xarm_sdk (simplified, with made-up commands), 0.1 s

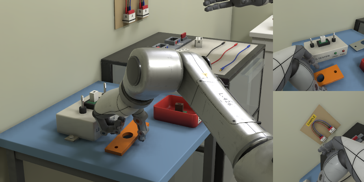R 611 -288 230, 34 93 -11, 92 -35 -14, 104, tips 9 -10 133, 25 112 135, 7 113 135, -11 113 131. L 696 218 26, -4 -43 -90, -100 6 2, 34, tips 13 -16 134, 16 -85 136, 7 -47 80, -10 -43 71. Camera 343 1008 443, 36 -86 -35, -92 -38 -1
right.set_servo_cartesian([610.7, -287.9, 230.5, -127.5, -79.6, 17.1])
right.set_gripper_position(850)
right.move_thumb(8.8, -9.9, 133.1)
right.move_index(24.9, 112.2, 134.9)
right.move_middle(6.5, 112.7, 135.3)
right.move_ring(-11.4, 113.1, 131.4)
left.set_servo_cartesian([696.3, 217.6, 26.3, 178.8, -25.7, -92.8])
left.set_gripper_position(275)
left.move_thumb(12.9, -16.0, 133.9)
left.move_index(16.3, -85.0, 135.7)
left.move_middle(7.1, -46.6, 79.7)
left.move_ring(-10.3, -43.4, 71.0)

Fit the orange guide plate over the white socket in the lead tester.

right.set_servo_cartesian([610.6, -288.1, 230.4, -127.0, -79.6, 16.6])
left.set_servo_cartesian([696.2, 216.6, 20.2, 178.9, -25.7, -92.8])
left.set_gripper_position(182)
left.move_thumb(13.9, -23.5, 133.9)
left.move_index(16.3, -74.0, 135.7)
left.move_middle(7.1, -46.6, 79.8)
left.move_ring(-10.3, -43.3, 71.0)
